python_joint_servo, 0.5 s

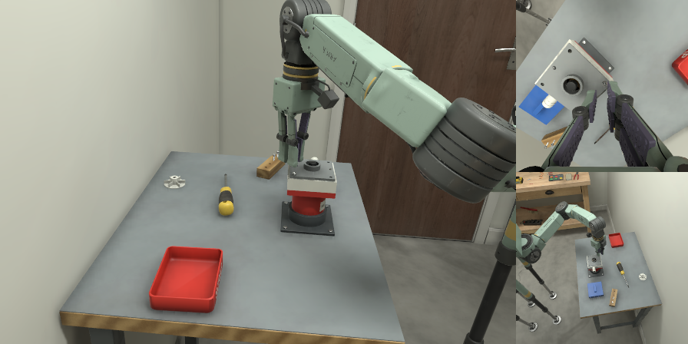R joints -40 104 69 106 71 105 164, 654 -120 161, 0 0 -100, 83 56 0, 15. Torso joints 585. Base. Camera 804 616 473, -10 -90 -43, -99 9 4
arm.servo_j([-0.694, 1.810, 1.208, 1.857, 1.232, 1.836, 2.862])
arm.gripper.move(0.015)
torso.move(0.585)
base.move(0.000, 0.000, 0.000)

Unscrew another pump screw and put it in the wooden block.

arm.servo_j([-0.729, 1.825, 1.265, 1.890, 1.231, 1.773, 2.924])
torso.move(0.584)
